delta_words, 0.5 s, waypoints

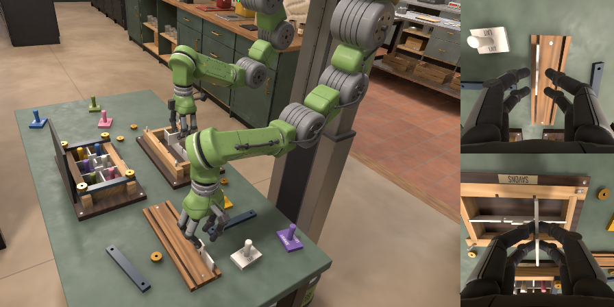R -113 574 970, 0 100 -2, 60 -1 -80, 0, tips 19 -7 146, 18 7 146, -18 7 146, -18 -8 146. L -16 612 553, 0 100 0, -83 0 -56, 24, tips 18 20 147, 18 -20 147, -18 -20 147, -18 20 147. Base. Camera 697, 5 55 83, 100 -9 0

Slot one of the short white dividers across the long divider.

R left 1 down 25 away 8 tipaway 1 cw 3t500520489i500469480m500470481r500530481 L down 1 near 1 open 1t500500500i500500500m500500500r500500500 B500500500
